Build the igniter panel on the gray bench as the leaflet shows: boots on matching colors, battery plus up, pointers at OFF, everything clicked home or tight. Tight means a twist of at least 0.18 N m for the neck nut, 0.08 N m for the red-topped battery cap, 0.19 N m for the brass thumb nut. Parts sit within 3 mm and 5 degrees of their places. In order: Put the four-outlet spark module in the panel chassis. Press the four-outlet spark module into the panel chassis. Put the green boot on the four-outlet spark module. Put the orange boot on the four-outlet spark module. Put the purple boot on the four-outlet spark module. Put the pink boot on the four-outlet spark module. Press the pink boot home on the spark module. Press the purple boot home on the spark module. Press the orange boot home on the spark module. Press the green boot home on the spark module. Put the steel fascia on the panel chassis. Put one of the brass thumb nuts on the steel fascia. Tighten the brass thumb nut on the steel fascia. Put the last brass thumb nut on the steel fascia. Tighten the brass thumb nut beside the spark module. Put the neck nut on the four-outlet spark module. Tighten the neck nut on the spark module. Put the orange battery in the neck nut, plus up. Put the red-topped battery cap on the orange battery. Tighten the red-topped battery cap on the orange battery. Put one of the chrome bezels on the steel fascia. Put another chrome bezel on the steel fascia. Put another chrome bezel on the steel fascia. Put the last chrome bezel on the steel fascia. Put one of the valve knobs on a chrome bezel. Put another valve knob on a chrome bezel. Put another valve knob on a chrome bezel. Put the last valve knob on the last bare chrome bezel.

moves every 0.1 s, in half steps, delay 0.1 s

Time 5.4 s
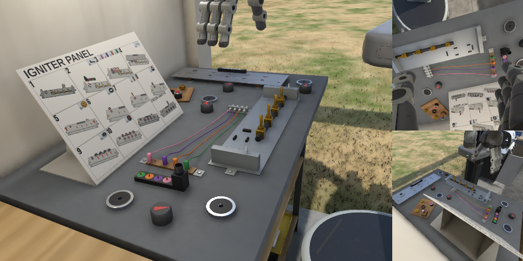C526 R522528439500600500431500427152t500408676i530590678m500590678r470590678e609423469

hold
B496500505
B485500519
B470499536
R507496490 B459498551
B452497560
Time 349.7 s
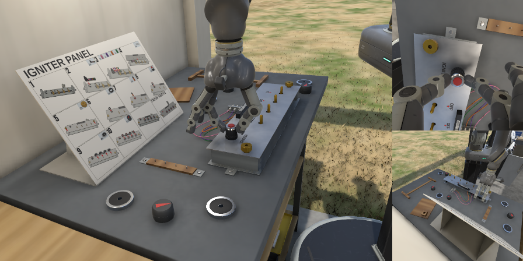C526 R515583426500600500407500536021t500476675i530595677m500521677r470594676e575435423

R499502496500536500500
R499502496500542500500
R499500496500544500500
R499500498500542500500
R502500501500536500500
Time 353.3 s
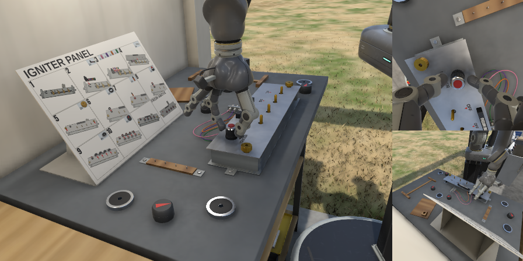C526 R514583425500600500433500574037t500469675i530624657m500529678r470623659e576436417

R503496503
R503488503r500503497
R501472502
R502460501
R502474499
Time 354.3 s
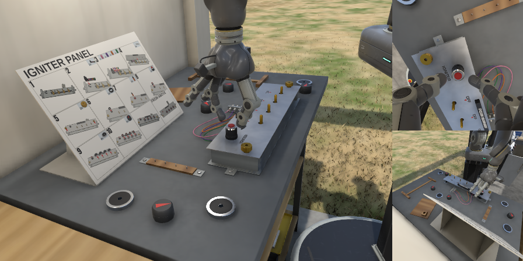C526 R515576425500600500433500574040t500467675i530625657m500531678r470622659e580433418

Rt500470506m500530505
Rt500451503m500548502
Rt500453498m500546497
Rm500533495
Rt500483495
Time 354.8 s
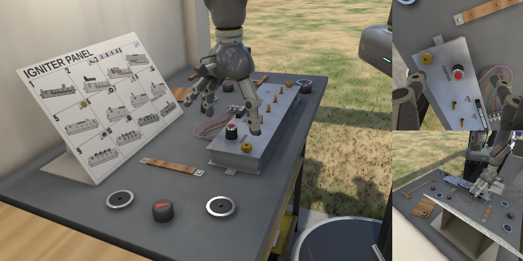C526 R515577425500600500433500574135t500421680i530625657m500580681r470622659e580433418

Rt500490496
hold
R496500499500502500500t500501499m500495500r500502498
R481502488500510500500t500510500m500488500
R460506473500520500500t500512500
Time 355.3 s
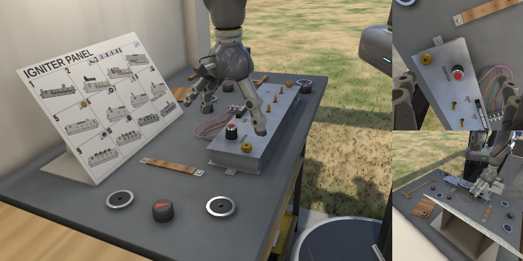C526 R514577425500600500435500576152t500411676i530625657m500587679r470622659e580433418

R440512458500530500500t500510499m500490499
R425516450500536500500t500507499m500490499
R420516446500540500500t500506499m500489499
R418516446500540500500t500506500m500488500
R419516444499540502500t500507500m500488500
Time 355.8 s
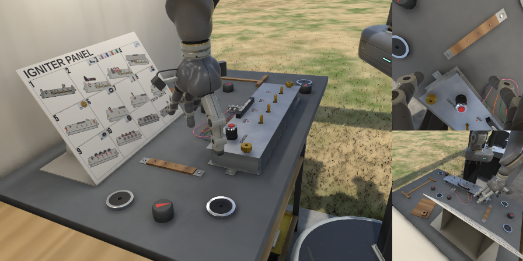C526 R496580412501600501463500593120t500425676i530625657m500569678r470621660e571445408

R418516446501540502500t500507500m500487500
R418516446501540502500t500508500m500488500
R416518445499540502500t500508500m500488500
R416516445499540502500t500509500m500488496
R418516448499540502500t500509500m500488491
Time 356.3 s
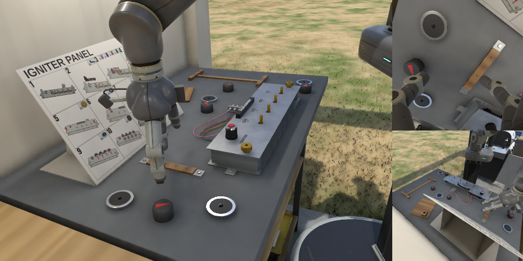C526 R473585397502600501501499600093t500435676i530625657m500551678r470621660e559465397

R423514449499538504500t500510500m500492493
R432516456499534504500t500510500m500495494
R443520466499526502500t500510500m500498497
R457526476499518502500t500510495
R474530488499510504500t500512490
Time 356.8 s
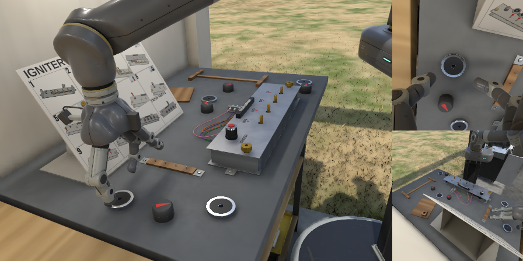C526 R454590385502600502532497595068t500448676i530625657m500539668r470621660e548491397

R491528495497506503500t500504499i500499501m500496499
R498516499498502501500t500507502i500496504m500488496r500500499
Rt500502496i500499500m500501500r500503497
Rt500506497i500499501m500496499r500502498
Rt500512493i500498502m500489497r500501499
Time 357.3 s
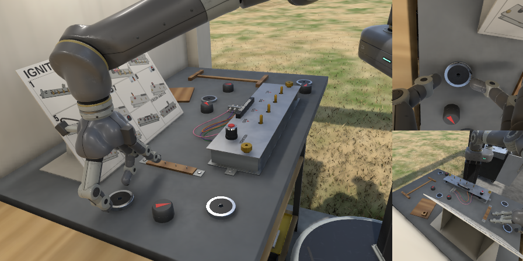C526 R452595384501600501536498593051t500459671i530621660m500534666r470619662e545498399

R500500500t500499496i500505496m500505501r500503497
R499506504i500504496
R498512508r500507494
R498518506499502502500i500503497
R499520502i500504496
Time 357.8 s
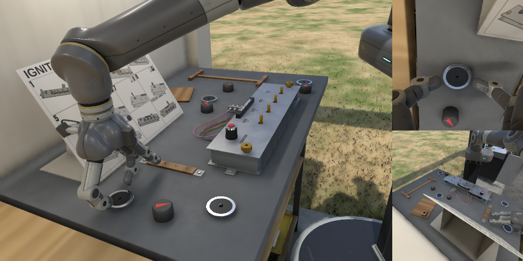C526 R452597384501600501536499593055t500460665i530621660m500539667r470620661e545499399

R500516500t500499500
R500510500
hold
hold
Ri500503497m500499499
R499502502t500504494m500495493
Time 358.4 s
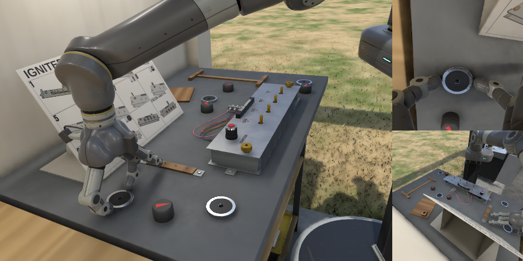C526 R452600384500600501537499593057t500459665i530622660m500539667r470624658e545500399

R499504502t500505493
R500506500m500496495
R500504500m500496498
Rm500501500
Rt500498505m500499500
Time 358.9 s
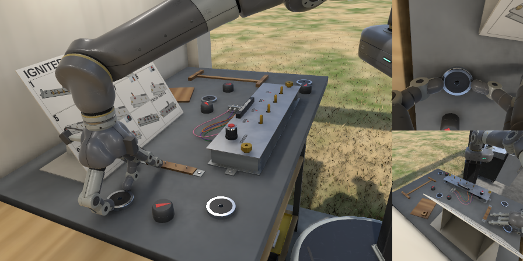C526 R452601384500600501537499593046t500464658i530621661m500533661r470624658e544501399

Rt500500506i500501499m500496499r500497503
R500496500t500500505i500496503r500493506
R500488500t500503499i500494505m500494498r500491508
R502478501t500504496i500495504r500492507
R502458501t500505495i500497502r500493505
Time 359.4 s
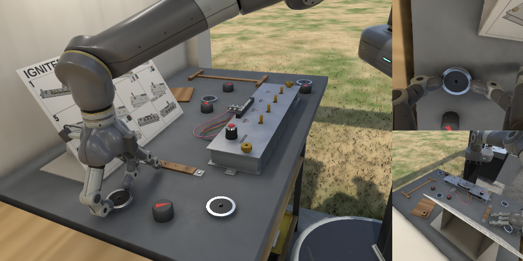C526 R452599384500600501537499593046t500462662i530614666m500532660r470617663e545500399

R504438501
R512424508501504498500r500497502
R526420518501508498500t500504498i500497502r500495503
R545434531500514500500i500496503m500494498r500494503
R560452542500520500500e552416474
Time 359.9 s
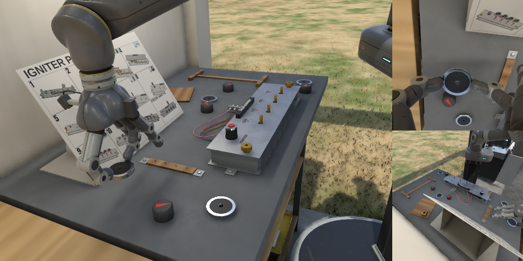C526 R456581387500600501541499591047t500463659i530611668m500533660r470609669e549486397

R574474552502524499500i500498501r500495503
R581490556502526499500i500502499r500494503
R591496564501530498500
R600498570501532498500i500499500
R602500571501532498500i500499500
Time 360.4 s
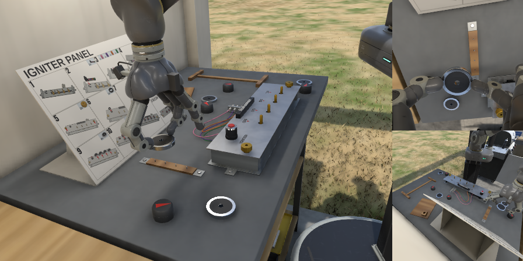C526 R478576402499600500562500578047t500463659i530610669m500533660r470600673e564464392

R602500571502532499500
R603500573503534497500i500496502
R604500571501534496500i500494503
R601500573501534498500
R601500573502534499500i500495503
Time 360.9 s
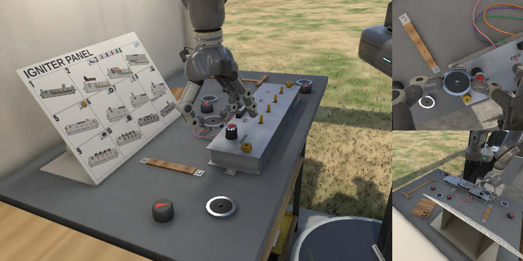C526 R507576422500600500584500554047t500463659i530604672m500533660r470600674e579448394

R600500568502532499500
R595500565501530498500
R581502558501526498500
R563506547501522498500
R541516531501514496500
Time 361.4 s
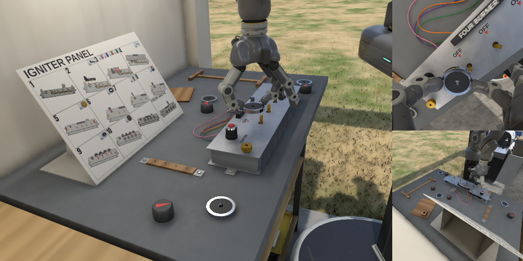C526 R532576439499600500596501529047t500463659i530600674m500533660r470600674e589437400

R522528517503506497500
R508524507502502499500
hold
hold
hold
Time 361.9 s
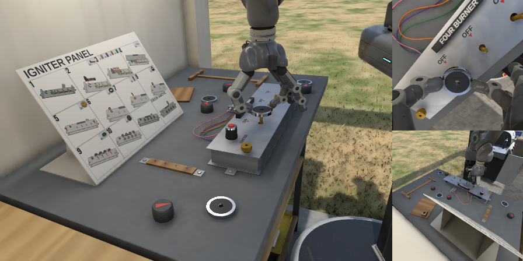C526 R537581443501600501597499524047t500463659i530600674m500533660r470600674e587438401

hold
R500504500502502501500
R500508500503502503500
R500510500
R500510500
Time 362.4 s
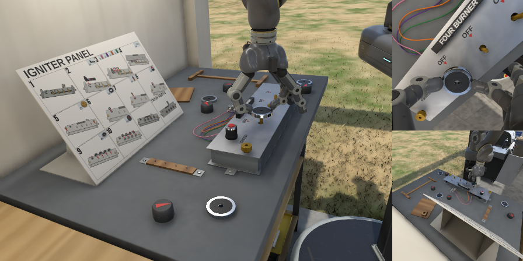C526 R537582442500600502597500523047t500463659i530600674m500533660r470600674e587438400

R500512500
R500512500
R500510500
R500510500
R500510500
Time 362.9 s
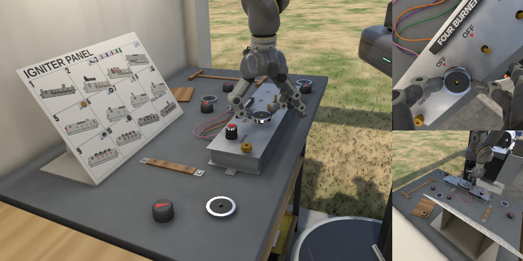C526 R537585442500600502597500523047t500463659i530600674m500533660r470600674e585440399

R500510500
R500510500
R500510500
R500510500
R500506500
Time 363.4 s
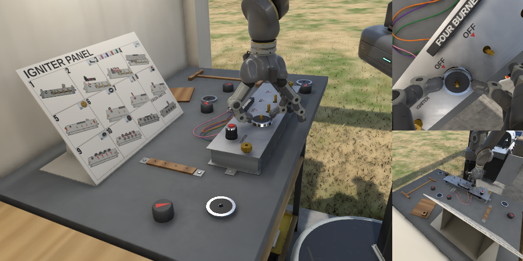C526 R537588442500600502597500523047t500463659i530600674m500533660r470600674e582441399

R500502500
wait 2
Rt500502499m500496500
R500498500t500501500m500499500
R500496500t500499501m500501500
R500492500t500497504m500503501
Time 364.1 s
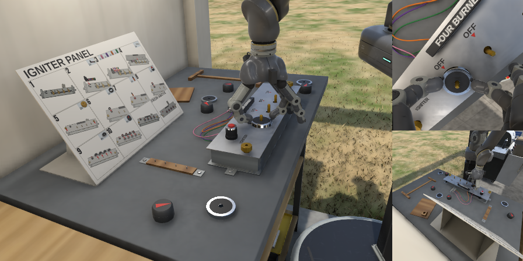C526 R537588442499600502597500523047t500463659i530600674m500533661r470600674e582442399

R500486500t500496506m500505504
R499478502i500510494m500506507r500510494
R500466500t500498503i500516490m500504505r500515491
R498456493i500516489r500516490
R491458476i500515489r500513491
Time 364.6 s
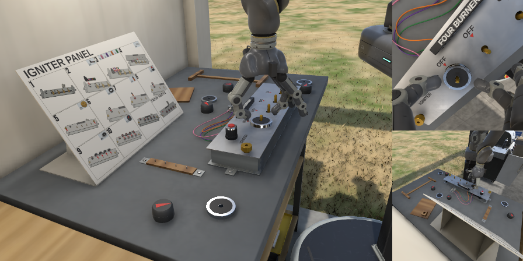C526 R536583442499600502597500523058t500459665i530608670m500540667r470607669e586439399

R481468459501498498500i500510492r500510492
R469484436i500507494r500508494
R461496417500496500500
R456500403i500502498r500503498
R454500398498496499500
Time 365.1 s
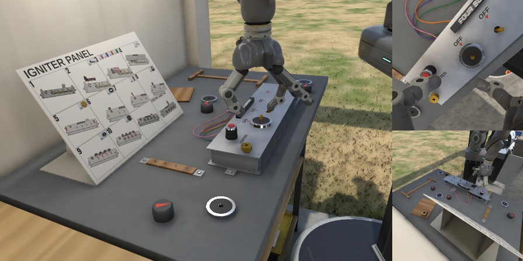C526 R530576429500600502597500525058t500459666i530623658m500540667r470624657e594439393

R454500396498496499500
R454500396498496499500
R452500396498496499500
R454502398498494499500
R456506403
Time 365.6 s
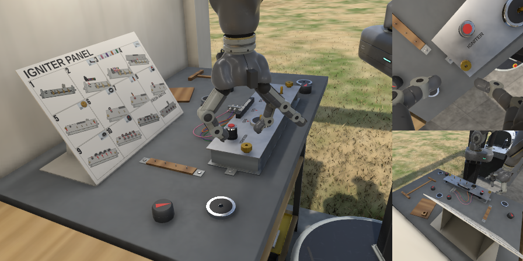C526 R517576400501600502596498528058t500459666i530624657m500540667r470624657e595449380

R460512412498496501500
R466528427496496501500
R472542441
R480556463
R490564478
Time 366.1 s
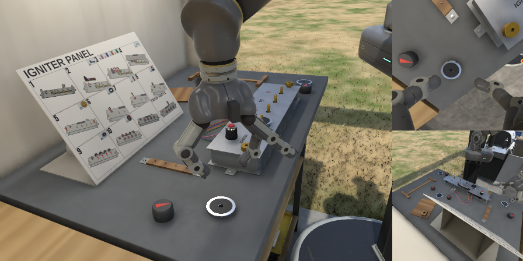C526 R507582377502600501595498531058t500459666i530624657m500540667r470624657e590462373

R495556490
R496540499
R499520502
hold
R501500502500498500500
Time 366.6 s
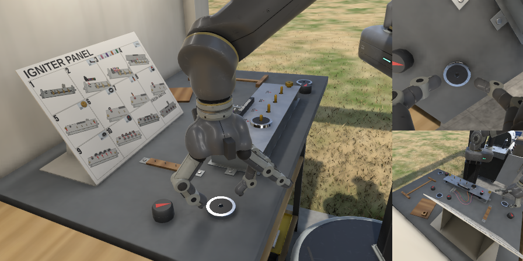C526 R505595374501600501595498531058t500459666i530624657m500540667r470624658e586470370

hold
R500500500
R500500500
R499504502
R499512504500502500500
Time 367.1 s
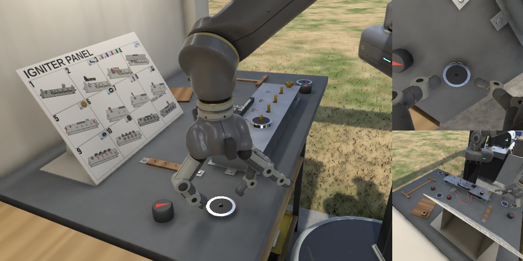C526 R505595374501600501595498532058t500459666i530624657m500540667r470624658e586470370

R499518502
R500522500
R500516500
R499510502
hold
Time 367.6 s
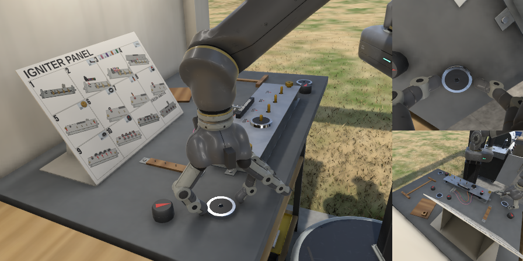C526 R505599374501600501595498531058t500459666i530624657m500540667r470624658e584473369

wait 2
R500502500t500504494m500494493
R500504500t500504493
R500506500t500504493m500495494
Rm500496498
Rm500496499
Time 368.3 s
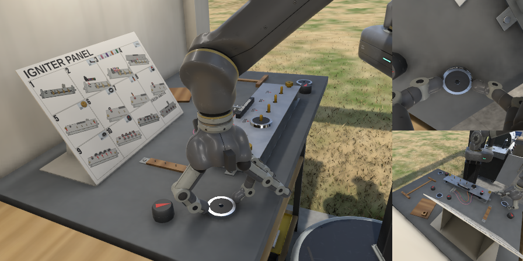C526 R505601374501600501595498531048t500463659i530624657m500534661r470624658e584474369

Rt500501500m500499500
Rt500499504m500498499
R499496502t500501504i500496503m500495498r500498502
R499486502t500502503i500493506m500494498r500494505
R500476500t500504499i500492506r500491507
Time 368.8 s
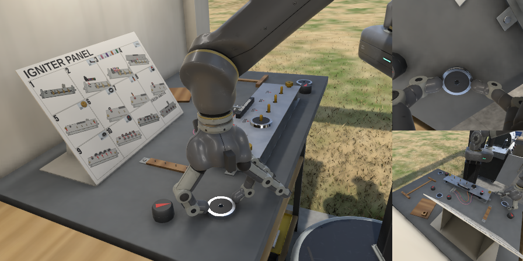C526 R505600374501600501595498531047t500462660i530623658m500533660r470624658e584473369

R502458501i500492506r500491507
R502440507t500505497i500492506r500492506
R509428519i500493505m500495499r500492505
R517426534i500492505r500492505
R527442556i500492505r500494504
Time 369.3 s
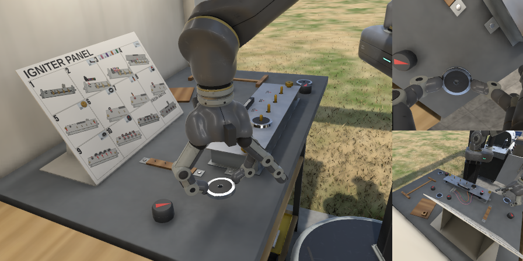C526 R506587376501600500595499531047t500462660i530612667m500532660r470611668e588465372

R535462576i500493504r500493504
R544482595501502498500i500494504
R551494608
R553500614i500497502r500497501
R551500614500502500500
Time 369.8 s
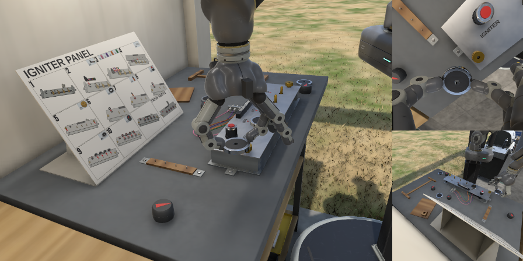C526 R516578398501600500595499531047t500463660i530602673m500533661r470602673e593449381

R553500614
R553500613502502499500
R553500613
R551500612502502499500
R551500612
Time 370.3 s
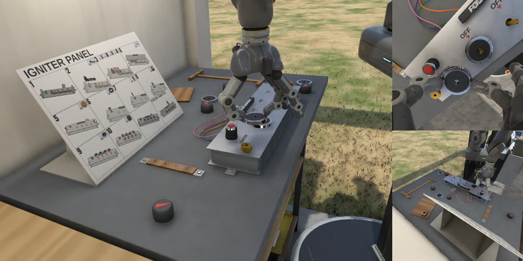C526 R531578430501600500596499529047t500463660i530601674m500533661r470600674e591439395

R549498605501502498500
R542498588
R531502570502502499500
R519512546
R511518524
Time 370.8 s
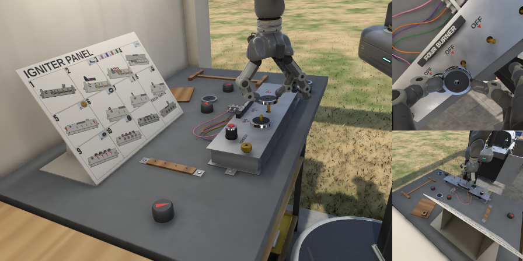C526 R544578456501600500596499528047t500463660i530601674m500533661r470600674e586433410

R503512509
R499504502
hold
R500500500
hold
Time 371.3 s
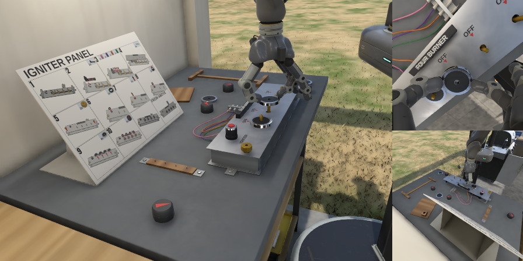C526 R545581459502600501596498528047t500463660i530601674m500533661r470600674e583434412

R500504500501500502500
R502510501503500505500
R502510501503502505500
R502510501
R500510500
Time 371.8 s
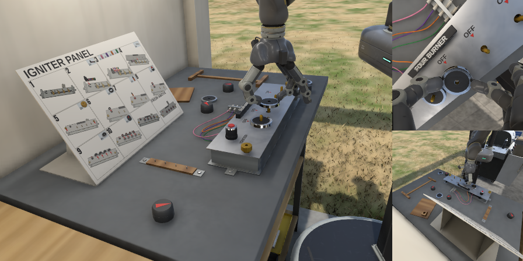C526 R545583459499600502596500527047t500463660i530601674m500533661r470600674e583434412

R500512500
R500510500
R500510500
R500510500
R500510500
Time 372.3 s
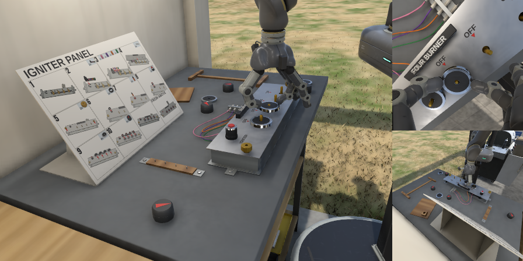C526 R545586459499600502596500527047t500463660i530601674m500533661r470600674e580435412

R500510500
R500512500
R500510500
R500506500
hold
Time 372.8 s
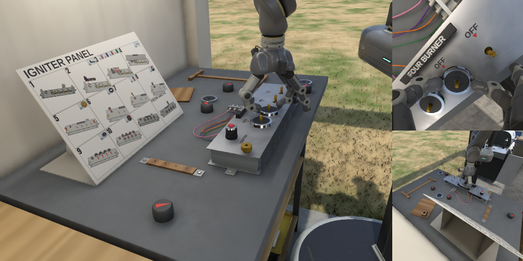C526 R545589459499600502596500527047t500463660i530601674m500533661r470600674e578437413

hold
Rt500502499m500497499
R500498500t500501500m500499500
R500496500t500498502m500501500
R500494500t500497504m500503501
R502486501t500495507m500505503
R502478501t500498504i500512493m500506507r500512493
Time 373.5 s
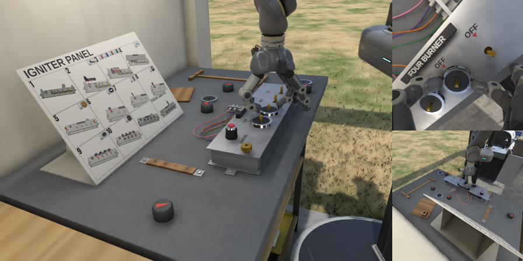C526 R545588459499600502596501527049t500461661i530601674m500534661r470600674e578437413

R497470503t500499502i500516490r500518489
R493468508i500516489r500519487
R482480524i500513490r500513491
R468494544500502500500t500500499i500509492r500508493
R450502566498504499500i500507495r500505496
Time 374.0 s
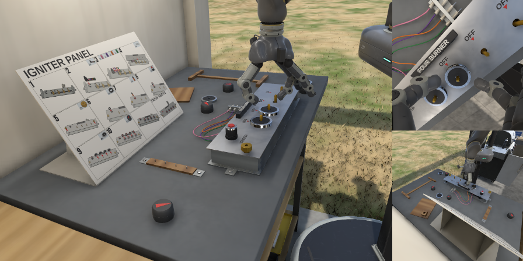C526 R544581462498600502596501527058t500459666i530618663m500540668r470619661e583434413

R441506584499506498500
R435508591499506498500r500505496
R434508593500506500500
R433508595499506502500r500502498
R434508593500506500500
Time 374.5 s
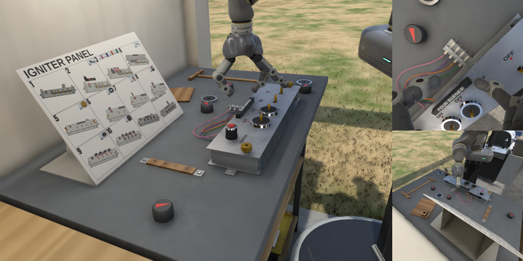C526 R528583484501600501598499522057t500459665i530624657m500540668r470624657e564444423

R434508593500506500500
R435508589499506502500
R442508581499506502500
R452512567
R462524549499502502500
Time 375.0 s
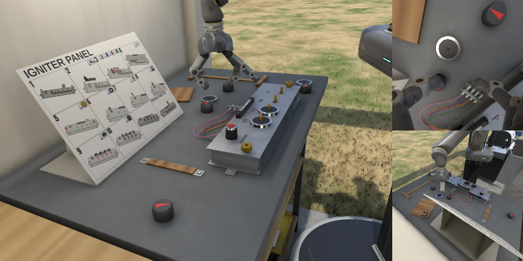C526 R510585509502600500599498516057t500459665i530624657m500540668r470624657e548459438

R475536534
R488540519501502502500
R494534506
R498518501
R500506500
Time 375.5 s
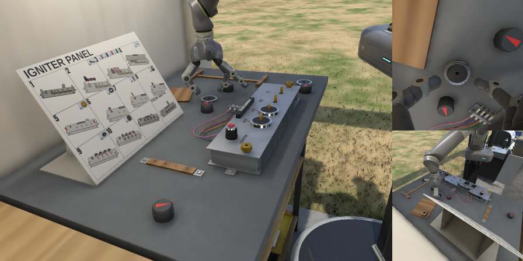C526 R504594518501600500599499515057t500459665i530624657m500540668r470624657e542469447

R501500498500500500500
hold
hold
R502506501
R502512501
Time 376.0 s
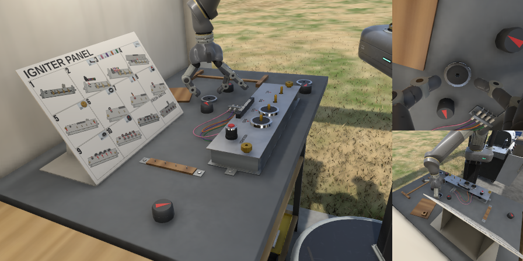C526 R504595518501600500599499515057t500459665i530624657m500540668r470624657e542469446

R502520501
R500522500
R500518500
R500510500
R500504500
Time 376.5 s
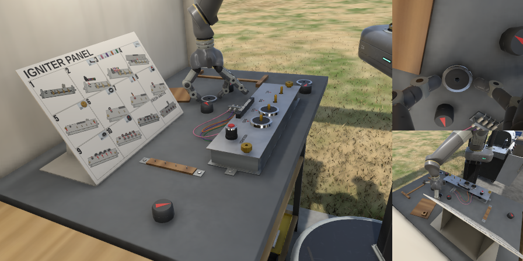C526 R504599518502600500599499515057t500459665i530624657m500540668r470624657e541472447

hold
hold
R500502500t500504495m500495493
R500506500t500504493
Rm500496493
R502504501t500502498m500501500
